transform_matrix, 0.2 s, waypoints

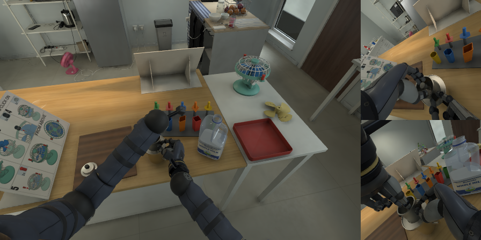R 521 160 1015, 42 80 -42, 88 -47 0, 1, tips 15 35 124, 16 57 125, 7 45 63, -10 43 56, -22 42 51. L 538 203 1038, 0 -1 -100, -70 -71 1, 22, tips 15 -28 125, 24 -66 126, 6 -65 125, -10 -40 66, -21 -39 59. Base. Head 10 48. Camera 128 13 1622, 66 12 -74, 17 -98 0
right matrix: 0.198 0.885 0.423 0.521 0.372 -0.467 0.802 0.160 0.907 -0.001 -0.422 1.015; gripper: 0.001; thumb: 0.015 0.035 0.124; index: 0.016 0.057 0.125; middle: 0.007 0.045 0.063; ring: -0.010 0.043 0.056; little: -0.022 0.042 0.051
left matrix: 0.713 -0.702 -0.001 0.538 -0.702 -0.712 -0.012 0.203 0.007 0.009 -1.000 1.038; gripper: 0.022; thumb: 0.015 -0.028 0.125; index: 0.024 -0.066 0.126; middle: 0.006 -0.065 0.125; ring: -0.010 -0.040 0.066; little: -0.021 -0.039 0.059
base: 0.000 0.000 0.000
head: 0.173 0.837

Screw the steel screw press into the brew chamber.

right matrix: 0.200 0.883 0.424 0.522 0.373 -0.469 0.801 0.160 0.906 -0.002 -0.423 1.015; gripper: 0.000; thumb: 0.020 0.060 0.113; index: 0.021 0.033 0.114; ring: -0.011 0.043 0.056; little: -0.022 0.041 0.051
left matrix: 0.824 -0.566 -0.001 0.539 -0.566 -0.824 -0.002 0.202 0.000 0.002 -1.000 1.039; gripper: 0.023; middle: 0.006 -0.066 0.125
head: 0.172 0.838
